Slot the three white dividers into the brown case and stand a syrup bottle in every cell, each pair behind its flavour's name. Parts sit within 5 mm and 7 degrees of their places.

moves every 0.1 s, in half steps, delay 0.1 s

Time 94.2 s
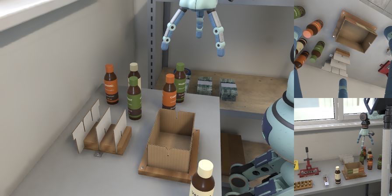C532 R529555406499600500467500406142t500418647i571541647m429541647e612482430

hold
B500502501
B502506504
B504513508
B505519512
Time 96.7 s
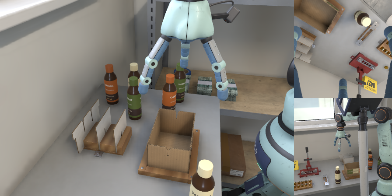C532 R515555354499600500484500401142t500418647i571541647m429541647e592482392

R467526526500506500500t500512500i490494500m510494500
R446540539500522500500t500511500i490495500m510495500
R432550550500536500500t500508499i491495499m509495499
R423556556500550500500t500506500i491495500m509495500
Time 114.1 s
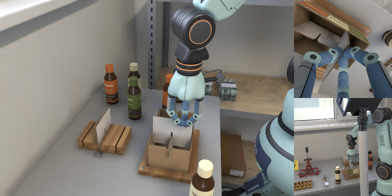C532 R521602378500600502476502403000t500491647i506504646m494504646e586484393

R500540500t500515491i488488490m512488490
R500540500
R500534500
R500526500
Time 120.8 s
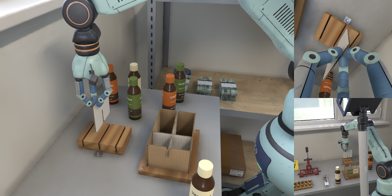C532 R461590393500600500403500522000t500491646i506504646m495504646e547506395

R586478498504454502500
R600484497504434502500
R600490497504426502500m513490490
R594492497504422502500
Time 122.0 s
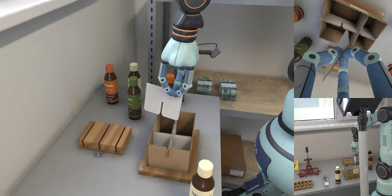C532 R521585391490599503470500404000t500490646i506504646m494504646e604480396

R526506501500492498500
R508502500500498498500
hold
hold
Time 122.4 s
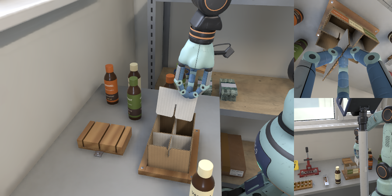C532 R526586391490599502477500403000t500490646i506504646m494504646e607480396

R500506498502500498500
R502512498504500498500
R502514498504500500500
R500514500
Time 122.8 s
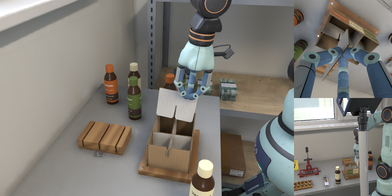C532 R526587391491600504477502403000t500490646i506504646m494504646e605480397

R502512500t501513493m512489490
R504510500
R506508498
R504508498500500498500
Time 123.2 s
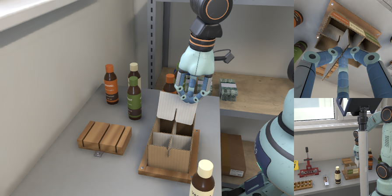C532 R527590391491599505477503403000t500490646i506504646m494504646e605480396

R498510500
R494514502500500496500
R492522502498500492500
R490528503497500490500
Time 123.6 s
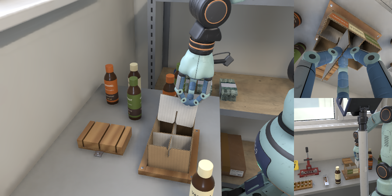C532 R526593391494600504477503403000t500490646i506504646m494504646e600481396

R490534503497500490500
R490538503498500492500t501513493i486490490m512490491
R494542502
R500542500
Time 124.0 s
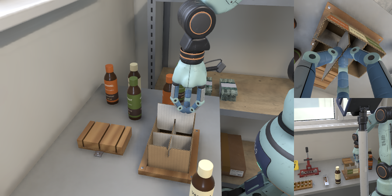C532 R524601392500600502477502403000t500490646i506504645m494504646e590483395

R502542500500500500500
R500540500
R500532500
R500526500
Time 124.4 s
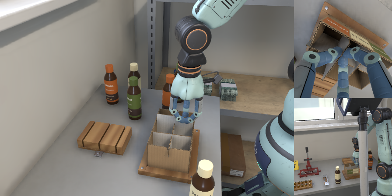C532 R525610392501600502477503403000t500490646i506504645m494504646e583485395

R500516500t501513493i486489489
R500510500
hold
hold
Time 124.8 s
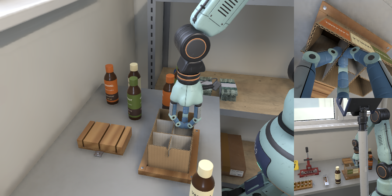C532 R524613392500600502477502403000t500490646i506504645m494504646e581485395

hold
Rt500507497i493494495m506495496
Rt500501500i499500500m501500500
Rt500498500i502501500m498501500
Rt500496500i503502500m497502500
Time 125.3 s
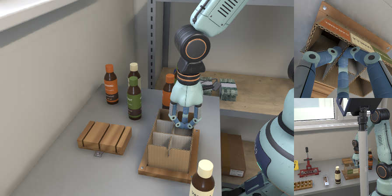C532 R524613392500600502477502403003t500489647i507505646m493505647e581485395

Rt500497499
hold
Ri502501500
hold
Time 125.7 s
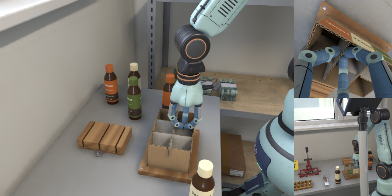C532 R524613392500600502477502403008t500486646i508506645m491506646e581485395

Rt500501500i502500500
R500496500
R500492500i502500501
R500488500m498500500
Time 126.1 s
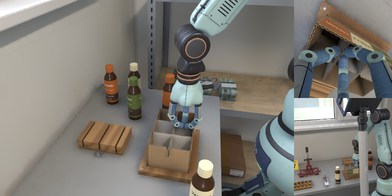C532 R524612392500600502477502403008t500487646i510506645m491506646e582485395

R500482500i502501501m498501500
R500474500t500499500m498501500
R489472511t500488500i511506500m489506500
R470476532t500484500i514508500m486508500
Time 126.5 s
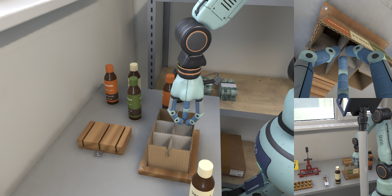C532 R524607392500600502477502403014t500484646i513507646m488507646e585484395

R451476555
R436466569498500500500
R428456578
R428452580
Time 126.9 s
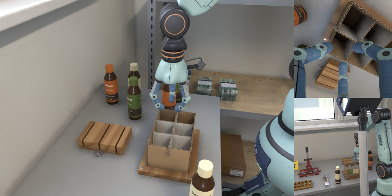C532 R511599407500600501477501403041t500471646i525514646m476514646e580486398

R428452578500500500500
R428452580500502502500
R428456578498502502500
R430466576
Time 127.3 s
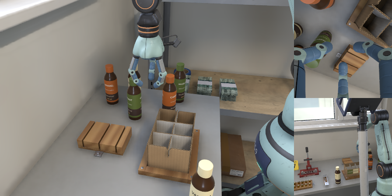C532 R495589424500600500476500403042t500471646i525515646m475515646e571490403

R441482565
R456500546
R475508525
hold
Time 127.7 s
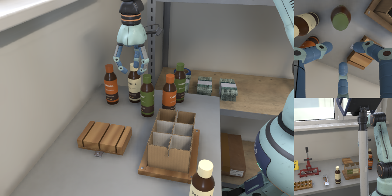C532 R485587435500600499476500403042t500471646i525515646m475515646e562496408

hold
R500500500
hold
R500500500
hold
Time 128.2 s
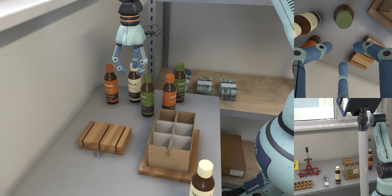C532 R485587435500600500476500403042t500471646i525515646m475515646e562496409

R508498502
R520494505
R537492510
R551494513
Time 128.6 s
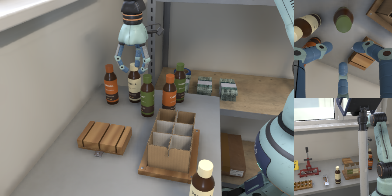C532 R489586436500600500476500403042t500471646i525515646m475515646e566494408

R551498513
R536506508
R520510505
hold
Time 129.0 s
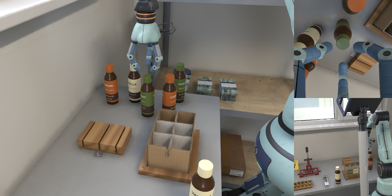C532 R498587438500600500476500403042t500471646i525515646m475515646e571491407

hold
hold
R500518502
R498534502
R498538502t500505498i494497498m506496498
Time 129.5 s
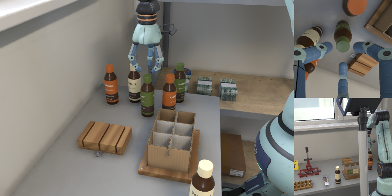C532 R498590439500600500476500403042t500471646i525515646m475515646e570491408

R500534500t500503500i498498500m502498500
R502526500t500504499i495497499m505497499
R500516500t500501501i499499501m501499501
Rt500503501i498499501m502499501
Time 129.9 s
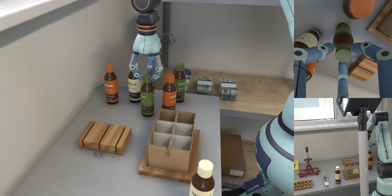C532 R498597439500600500476500403034t500474646i521512645m479512645e568493409

Ri498499501m502499501
Rt500504501i497498501m503498501
Rt500505500i496498500m504498500
Rt500505500i496498500m500500499
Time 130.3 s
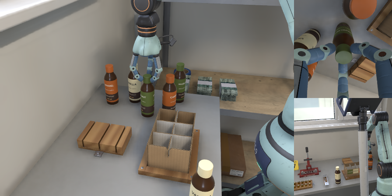C532 R498597439500600500476500403029t500478647i519511647m480511647e568493409

Rt500506500i500500499m500501500
Rt500504498i494497497m507496497
Rt500510495i486491493m517490493
Rt500512494i482489491m520488490
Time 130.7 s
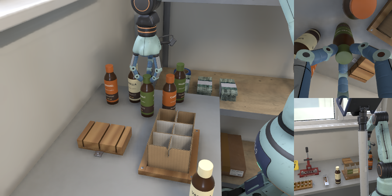C532 R498597439500600500476500403026t500481647i518511646m480511647e568493409

R500498498t500512494
R496482498i482491491m519490490
R490460493t500513494
R481440473t500515493i480490489m521489488
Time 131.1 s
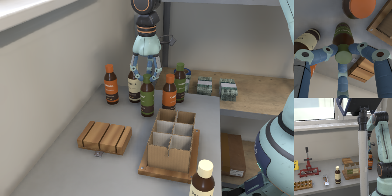C532 R497595438500600500476500403024t500482646i518509646m481510647e568492408

R477426451502500498500t500516491i477489487m524487486
R482426429502500496500t500517491i476489486
R492430414502500496500
R499438404502500496500m525487485
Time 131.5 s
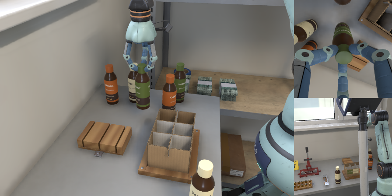C532 R493580426502600501476502403023t500482646i517510646m481510647e572490402

R503446402502500494500t500516492
R509456397502500494500
R512462393502500494500
R518472393502500494500
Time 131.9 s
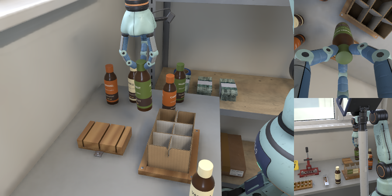C532 R494569404505600504476505403023t500482646i517510646m482510647e576487396

R522482393502500496500
R527496400502500496500
R531508410
R527516433
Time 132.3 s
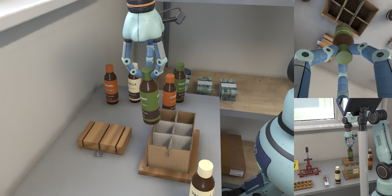C532 R499566381508599506477508403023t500482646i517510646m482510647e578486392

R520514457
R509508482500500498500
hold
hold
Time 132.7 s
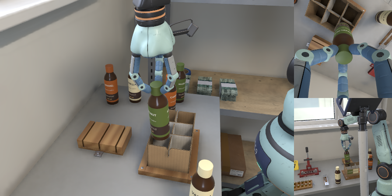C532 R503569373509599506477508403023t500482646i517510646m482510647e578486390

R500498500
R500498500498500500500
R500502504494500498500
R500504506492500498500
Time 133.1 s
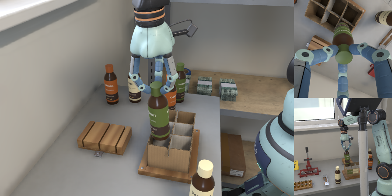C532 R503569373509599505477507403023t500482646i517510646m482510647e578486391

R500508506
R500508502
R500508500i476489486m525488486
R498506500
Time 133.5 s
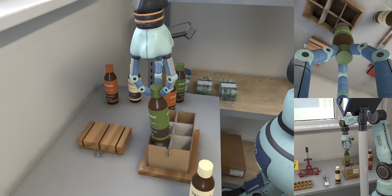C532 R503572374510599502477504403023t500482646i517510646m482510647e578487391

R496504498
R494500496
R498504500498500502500
R506508504496500504500
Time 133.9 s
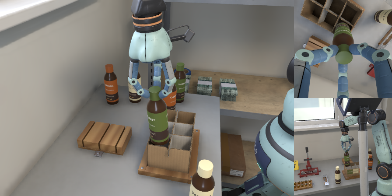C532 R502573373510600502477504403023t500482646i517510646m482511647e577487391

R512512505496500506500
R512514505496500506500
R510520505496500506500
R510530507496500506500
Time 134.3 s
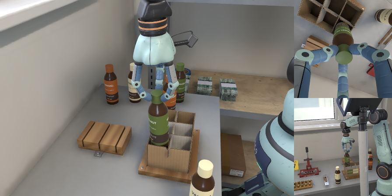C532 R504576374505600499477500403023t500482646i517510646m482511647e581485392

R510548507496500506500
R510560505496500506500i475490486m526488485
R506564502
R502558500
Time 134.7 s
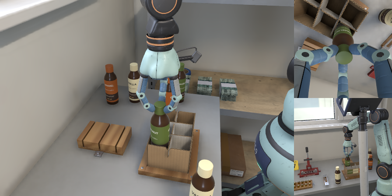C532 R506588376501600496477497403023t500483646i517510646m482511647e580486392

R500540500
R500518500
R502506500
hold
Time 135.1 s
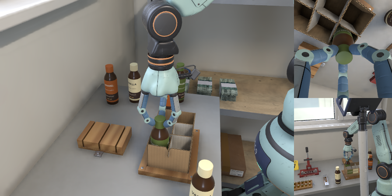C532 R506596376501600496477497403023t500483646i517510646m482511647e577487392

hold
hold
R500500502t500508497i487495494m514494494
Rt500499500i499500500m501500500
R500500500t500498500i502501500m498501500
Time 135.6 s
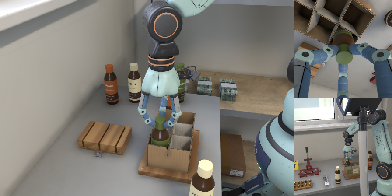C532 R506596376501600496477497403025t500482646i518511647m481511647e577487392

Rt500496500i503502500m497502500
Rt500494500i504502500m496502500
Rt500494500
Ri503502499m499501499
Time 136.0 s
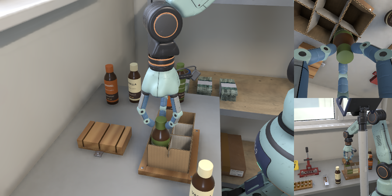C532 R506596376501600496477497403035t500476646i522513647m477513647e577487392

Ri501500499m500500499
R500490502t500496501i503501500m498501500
R500470504t500497500
R507460522
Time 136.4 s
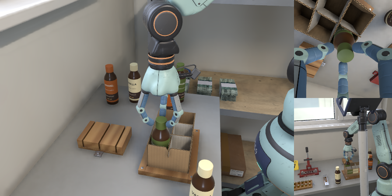C532 R506593376501600496477497403040t500472647i524514646m476514647e578486392

R515460551t500499500i501501500
R522466579
R525474597
R528480609502500500500
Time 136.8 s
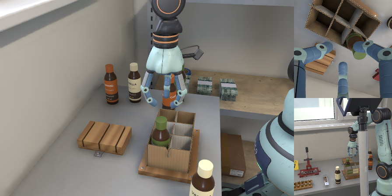C532 R510586392501600496477496403042t500471647i525515646m475514647e587484396

R530484613
R532490612504500500500
R530494613
R530496615
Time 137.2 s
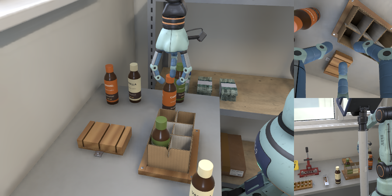C532 R517583417500600497477497403042t500471647i525515646m475514647e592482398

R530498613504500500500
R530502615
R528506615504500500500
R528510611
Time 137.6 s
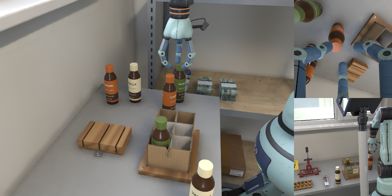C532 R524583441500600498477498403042t500471647i525515646m475514647e590483401

R528514607504500500500
R523516589
R515518561
R508514536
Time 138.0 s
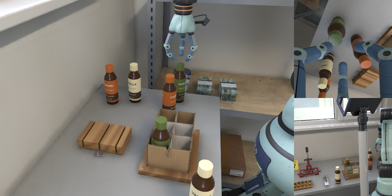C532 R529587460500600499477499403042t500471647i525515646m475514647e585485408

R503506514
hold
hold
R502518500
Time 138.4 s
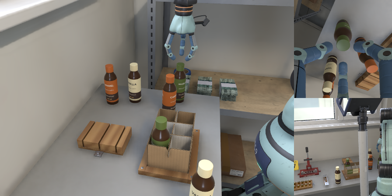C532 R529587462500600500477500403042t500471647i525515646m475514647e585485409

R504534502t500501500i499500500m501499500
R502538502i499499500m501500500
R500536502m501499500
R500526500t500505498i494496498m507496497
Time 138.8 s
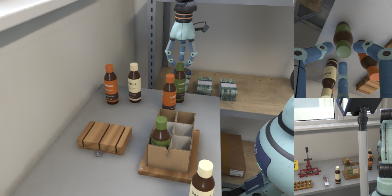C532 R530595462500600500477500403040t500472647i525514646m476514647e582487411

R500514500t500505500i496498500m505497500
R500506500
R500502500t500503501i498499501m499500501
Rt500504500i497498500m498501500
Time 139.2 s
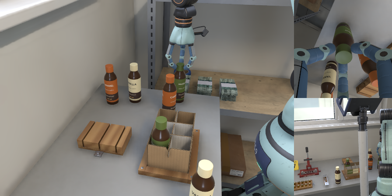C532 R530597462500600500477500403031t500477646i521512646m480512647e581487412

Rt500505500i496498500
Rt500505500i496498500
Rt500505500i499499500
Rt500504498i494496497m507496497
Rt500507496i489493494m512493495
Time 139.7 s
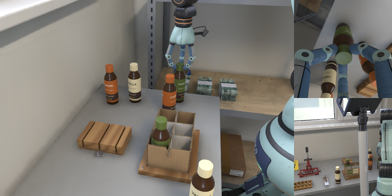C532 R530597463500600500477500403027t500482647i518511647m478512647e582487412

Rt500509494i486491492m515492493
R502496498t500511494i484491491m515492493
R508482498
R518462493t500512495m516492493
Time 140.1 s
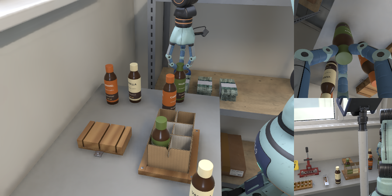C532 R530596462500600500477500403024t500482645i517509646m480511646e582487411

R533442472t500513494i482490490m518491491
R541430448502500502500t500515493i479489488m520489490
R538428424t500515492i478488487m521489489
R527434406502500500500
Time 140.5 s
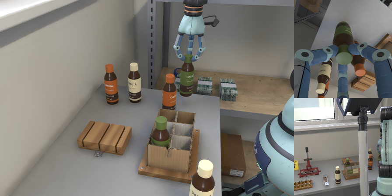C532 R538582452499600501477501403024t500483645i517509646m480511646e596481399

R515444397502500500500
R506452394502500502500
R500458390502500502500
R494462386502500502500
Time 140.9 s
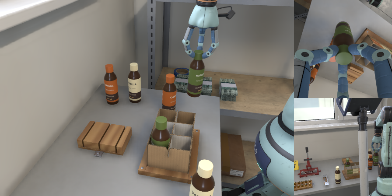C532 R540572429498600505477504403023t500483645i517509646m481511646e614480389

R486468385502500502500
R482474385
R476480385500500502500
R470486383502500502500
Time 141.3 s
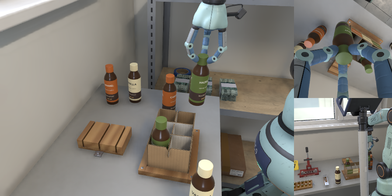C532 R536566404496600507476506403023t500483645i517509646m481511646e622480395

R464492386502500502500
R460498386500500502500
R456508392500500502500
R455514404500500502500
